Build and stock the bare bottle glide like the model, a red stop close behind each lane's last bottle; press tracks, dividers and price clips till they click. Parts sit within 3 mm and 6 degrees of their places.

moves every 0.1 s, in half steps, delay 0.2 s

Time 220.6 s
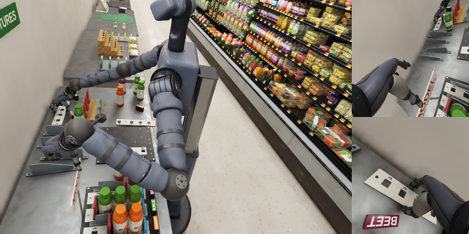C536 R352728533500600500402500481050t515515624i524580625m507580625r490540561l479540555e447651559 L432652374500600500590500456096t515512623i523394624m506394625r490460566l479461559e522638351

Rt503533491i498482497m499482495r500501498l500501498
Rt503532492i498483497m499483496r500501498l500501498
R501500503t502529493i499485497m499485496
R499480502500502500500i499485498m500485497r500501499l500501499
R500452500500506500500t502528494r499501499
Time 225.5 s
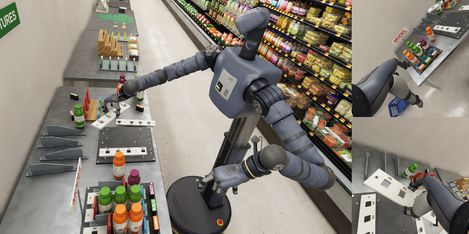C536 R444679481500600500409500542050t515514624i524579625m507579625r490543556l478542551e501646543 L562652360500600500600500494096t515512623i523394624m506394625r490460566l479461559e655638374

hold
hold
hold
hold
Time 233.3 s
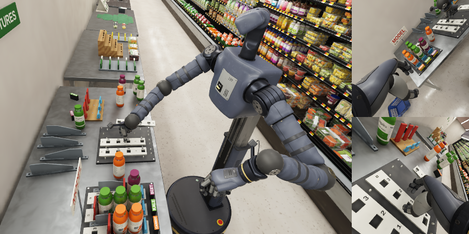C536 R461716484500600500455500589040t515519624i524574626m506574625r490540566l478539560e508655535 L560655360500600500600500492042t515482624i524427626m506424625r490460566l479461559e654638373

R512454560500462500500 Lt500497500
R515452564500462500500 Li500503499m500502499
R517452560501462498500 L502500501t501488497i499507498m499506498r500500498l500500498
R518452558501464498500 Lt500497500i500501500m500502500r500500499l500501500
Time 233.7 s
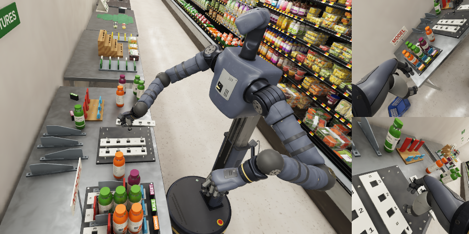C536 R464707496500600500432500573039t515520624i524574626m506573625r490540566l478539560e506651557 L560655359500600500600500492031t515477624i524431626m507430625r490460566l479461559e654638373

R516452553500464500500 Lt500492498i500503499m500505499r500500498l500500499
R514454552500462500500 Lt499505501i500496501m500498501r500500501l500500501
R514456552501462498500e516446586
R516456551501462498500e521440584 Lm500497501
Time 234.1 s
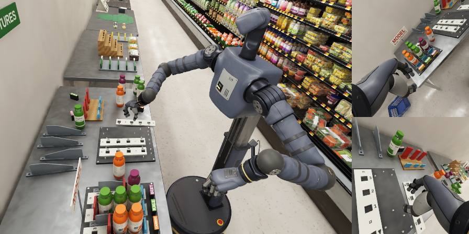C536 R467696508500600501414500551039t515520624i524574626m506573625r490540566l478539560e509643576 L560655359500600500600500492019t515469623i524436624m506435624r490460565l478461559e654638373

R517454549500462500500
R517456549500462500500
R515456549500464500500 Ll501500500
R515454550498464499500
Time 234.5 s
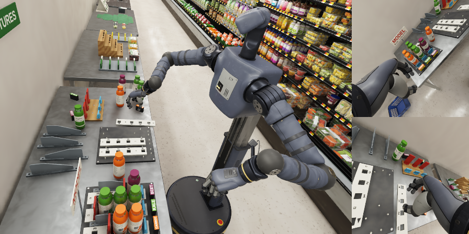C536 R471687519500600501403500525039t515520624i524574626m506573625r490540566l478539560e514630594 L560655360500600500600500492027t515474624i523432625m506432625r490460566l478461559e654638374

R516452551498462499500
R517452554501462498500
R518450557501462498500
R520446559500462500500
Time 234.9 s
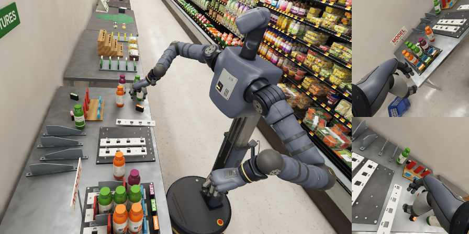C536 R474677530500600501400500497039t515520624i524574626m506573625r490540566l478539560e526614609 L560655360500600500600500492028t515475624i523432625m506432625r490460566l479461559e654638374

R521442562500462500500
R522438564500462500500
R522438569500462500500
R522438569500462500500e597426513
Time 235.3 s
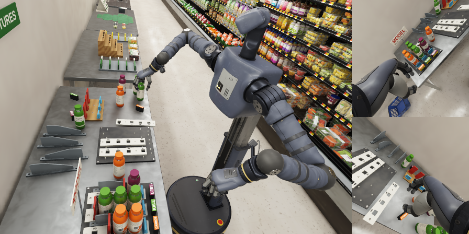C536 R478665543500600502405500470039t515520624i524574626m506573625r490540566l478539560e545595618 L560655360500600500600500492028t515475624i523432625m506432625r490460566l479461559e654638374

R518450558498462499500
R514464546498464499500
R509480533501466498500
R506494520501468498500
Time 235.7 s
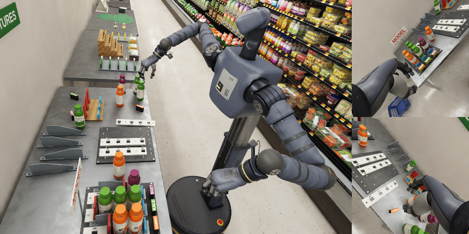C536 R483653556499600501417500445039t515520624i524574626m506573625r490540566l478539560e562582620 L561655360500600500600500492028t515475624i523432625m506432625r490460566l479461559e654638374

R502502510500474500500
R502504505500482500500
R502504501500490500500
hold
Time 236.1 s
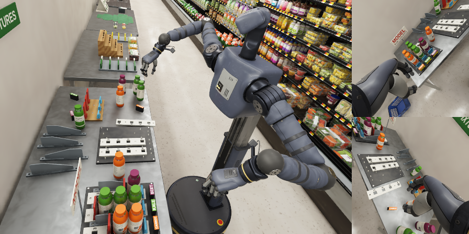C536 R484652560499600501430500429039t515520624i524574626m506573625r490540566l478539560e564583620 L560655360500600500600500492028t515475624i523432625m506432625r490460566l479461559e654638374

hold
hold
B501500498
B505500490
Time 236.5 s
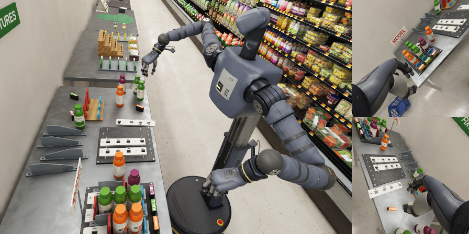C536 R484652560499600501432500427039t515520624i524574626m506573625r490540566l478539560e564583620 L560655359500600500600500492028t515475624i523432625m506432625r490460566l479461559e654638374

B510500479
R497500501 L496500500 B516500467
B521499457
B526499448
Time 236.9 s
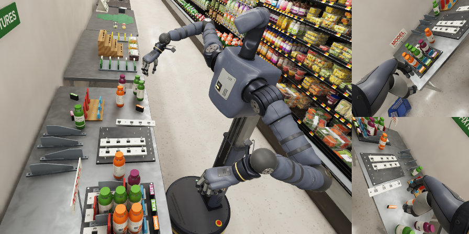C536 R485652566499600501428500431039t515520624i524574626m506573625r490540566l478539560e567583621 L550655361500600500599500486028t515475624i523432625m506432625r490460566l479461559e644638370

R497502503 L495500502 B530498441
B533498434
B535498428
B538497425
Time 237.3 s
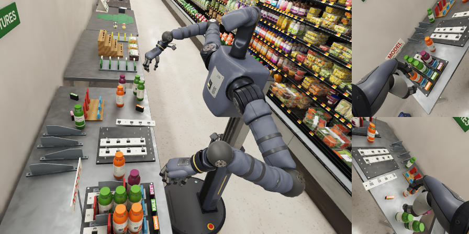C536 R487652583499600501417500445039t515520624i524574626m506573625r490540566l478539560e578583623 L515655370500600500595500469028t515475624i523432625m506432625r490460566l479461559e610638362

B539497421
R499502502 L497500503 B540497420
B539497421
B538497422
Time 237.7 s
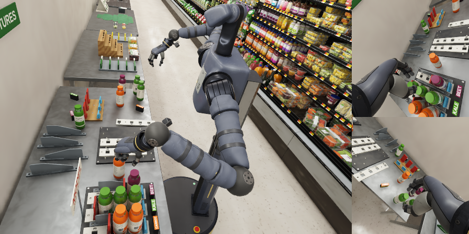C536 R494652604499600501406500465039t515520624i524574626m506573625r490540566l478539560e593583622 L473655390500600500585500448028t515475624i523432625m506432625r490460566l479461559e563638361

B536497426
B534498433
L503500499 B531498440
B527498446
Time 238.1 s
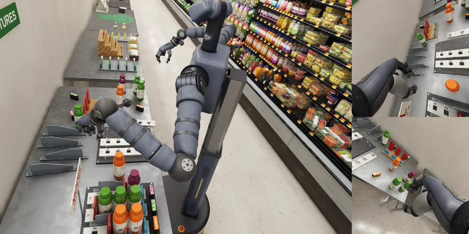C536 R506652623500600501401500487039t515520624i524574626m506573625r490540566l478539560e606583618 L438655419500600500572500430028t515475624i523432625m506432625r490460566l479461559e519637370

L503500497500500500500 B523498454
B518499466
R503498499 L503498497 B512499477
R502498496 B506499486
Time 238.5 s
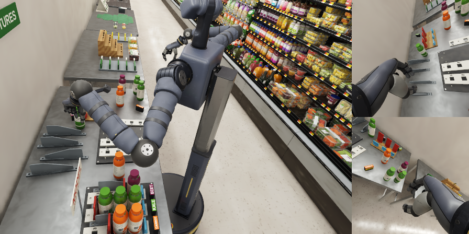C536 R515652633500600501400500501039t515520624i524574626m506573625r490540566l478539560e614583614 L419655441500600500561500421028t515475624i523432625m506432625r490460566l479461559e493637380

R500498496 L504498495
L504498495
hold
hold
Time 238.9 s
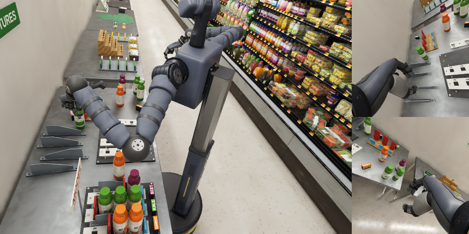C536 R517652634500600501400500503039t515520624i524574626m506573625r490540566l478539560e615583614 L417655444500600500560500420028t515475624i523432625m506432625r490460566l479461559e489638382

hold
hold
hold
hold
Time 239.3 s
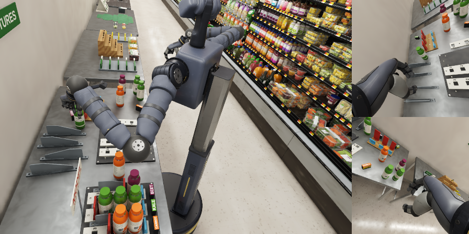C536 R517652634500600501400500503039t515520624i524574626m506573625r490540566l478539560e615583614 L417655444500600500559500420028t515475624i523432625m506432625r490460566l479461559e489638383

L483520508500504500500
L464542517500510500500
L447562526500516500500
L436574530500518500500
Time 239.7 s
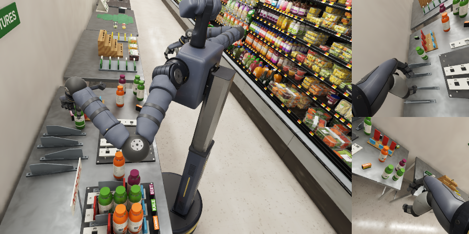C536 R517652634500600502400500503039t515520624i524574626m506573625r490540566l478539560e615583613 L413659446500600500557500418028t515475624i523432625m506432625r490460566l479461559e486636383

L433578531500518500500
L437574529502518501500
L438574527501516503500e442526542
L435576528501516503500
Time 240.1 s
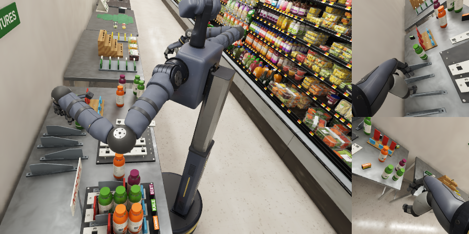C536 R517652634500600502400500503039t515520624i524574626m506573625r490540566l478539560e615583613 L400675452501600499545499411028t515475624i523432625m506432625r490460566l479461559e473629385

L434580534502516501500
L434580534502514501500
L438580531499514502500
L446576528499516502500
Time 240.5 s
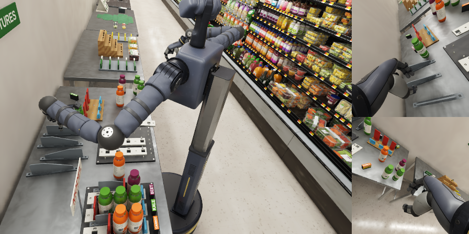C536 R517652634500600502400500503039t515520624i524574626m506573625r490540566l478539560e615583613 L386692458501600500535500406028t515475624i523432625m506432625r490460566l479461559e462643400

L463560519499514502500
L481542509501510503500
L492524503
L497512501500502500500
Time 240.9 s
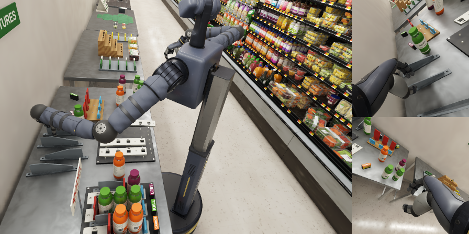C536 R517652634500600501400500503039t515520624i524574626m506573625r490540566l478539560e615583613 L377705462500600500525500403028t515475624i523432625m506432625r490460566l479461559e455649414

hold
hold
L498526499t500499500i500502500m500501500
L496552498t500496500i500505500m500505500
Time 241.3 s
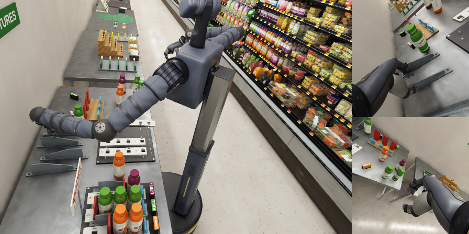C536 R517652634500600501400500503039t515520624i524574626m506573625r490540566l478539560e615583613 L377707463500600500524500403028t515475624i523432625m506432625r490460566l479461559e454650415

L499554502
L499538502499502502500t500496500i500505500m500505500
L500520500t500497500i500505500m500505500
Lt500497500i500505500m500505500
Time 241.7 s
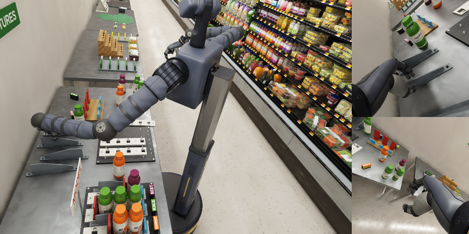C536 R517652634500600501400500503039t515520624i524574626m506573625r490540566l478539560e615583613 L377716463500600500524500403019t515471624i523437625m506437625r490460566l479461559e454653420

Lt500497500i500505500m500505500
Lt500497500i500505500m500505500
Lt500496500i500505500m500505500
Lt500496500i500506500m500505500
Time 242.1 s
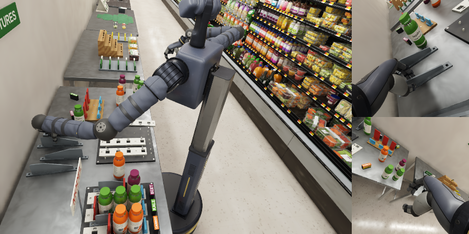C536 R517652634500600501400500503039t515520624i524574626m506573625r490540566l478539560e615583613 L377717462500600500523500403009t515467624i523443626m506443625r490460566l479461559e454653420

Lt500496501i500505500m500505500
Lt500496501
Lt500497499i500503499m500501499
Lt501490496i499506497m500504497r500499498l500500498
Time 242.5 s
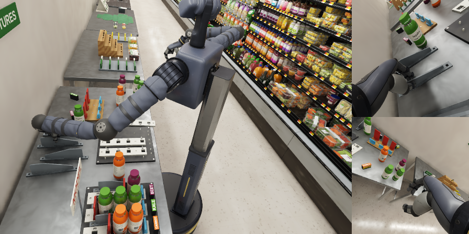C536 R517652634500600501400500503039t515520624i524574626m506573625r490540566l478539560e615583613 L377717462500600500524500403002t515465625i524448626m506448626r490460566l479461559e454653420

L500496500t502483493i498509496m499507495r500500497
L503472499t502482492m499508495l501500497
L510446498t502482493i497509497m499509496r500500497
L539434491r500500497l501499498
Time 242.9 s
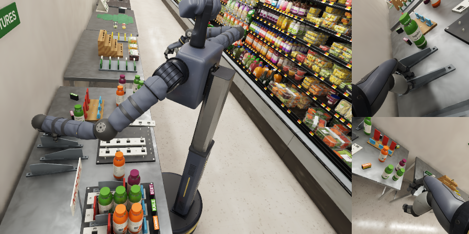C536 R517652634500600501400500503039t515520624i524574626m506573625r490540566l478539560e615583613 L377715462500600500523500403000t515463624i524449625m506448625r490460564l479461557e454652419

L572434486502502501500i497510496l500500498
L593440483r500500497l500500498
L600448483501504498500
L604458483r500499497l500499498e560442415
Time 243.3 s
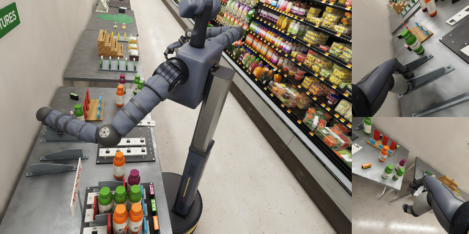C536 R517652634500600501400500503039t515520624i524574626m506573625r490540566l478539560e615583613 L390702460499600500523500403000t515463624i524449626m506449625r490460561l479460555e464648403

L606464484501504498500e558430419
L606472488e564446435
L605478490501504498500r500499498l500499498e575478455
L607486487e587496467
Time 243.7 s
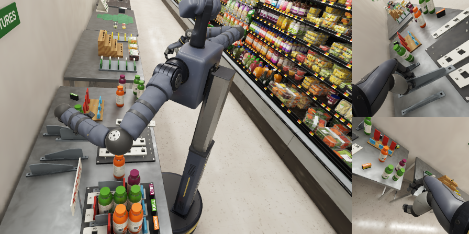C536 R517652634500600501400500503039t515520624i524574626m506573625r490540566l478539560e615584613 L412694457499600500520500402000t515463624i524450626m506449625r490459558l478460553e477635386

L610496484
L610508486r499498499
L607522487
L603536489
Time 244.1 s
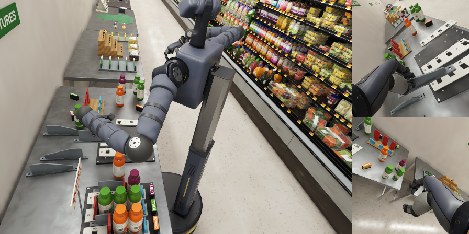C536 R517652634500600501400500503039t515520624i524574626m506573625r490540566l478539560e615583614 L435692454499600500519500402000t515463624i524450626m506449625r490458556l478459551e498636380

L599546490e609520512
L592552491501498498500e609528525
L580552492e603530533
L557542495e578530535
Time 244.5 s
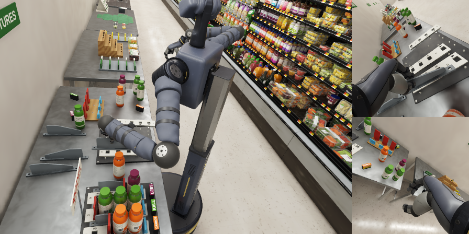C536 R517652634500600501400500503039t515520624i524574626m506573625r490540566l478539560e615583614 L456702452500600501520501402000t515463624i524450626m506449625r489457556l478459551e521641382

L534532498e545520527
L513520499e518510513
L504510500
hold
